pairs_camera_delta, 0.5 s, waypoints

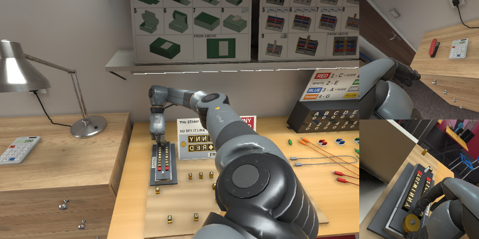R -85 101 777, 0 79 61, -2 61 -79, 14, tips 16 26 124, 25 67 124, 6 45 64, -13 42 57. L -534 102 178, 0 79 61, 78 38 -50, 96, tips 17 13 122, 29 -106 123, 6 -107 125, -18 -107 121. Base. Head -51 38. Camera 1492, 0 -79 -61

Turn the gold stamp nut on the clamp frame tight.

R: position x=+5 y=+0 z=-4 rotation rx=+0.1 ry=-51.3 rz=-39.7 grip=+6 thumb thumb_x=+0 thumb_y=-4 thumb_z=+0 index index_x=+0 index_y=+4 index_z=+0 middle middle_x=+0 middle_y=+0 middle_z=+2 ring ring_x=+0 ring_y=+0 ring_z=+2 | L: position x=+0 y=+0 z=+0 rotation rx=+0.0 ry=+0.0 rz=+0.0 | base forward=+0 left=+0 turn_left=+0.0 | head pan=+0.2 tilt=+0.0
